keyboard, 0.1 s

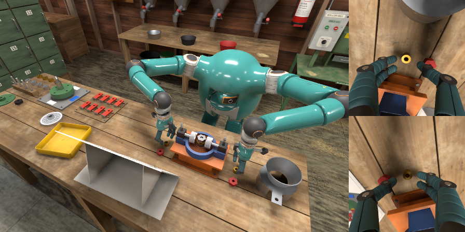R -45 674 607, 2 100 2, 65 -3 76, 42, tips 0 -30 146, 12 29 147, -12 29 147. L 269 674 452, -1 100 2, -22 2 -98, 42, tips 0 30 146, 12 -29 147, -12 -29 146. Base. Camera 726, 0 66 76, 100 1 0

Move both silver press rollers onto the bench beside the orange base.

R> r17 i1 e7 l1 z2 L> r17 i1 q7 z2
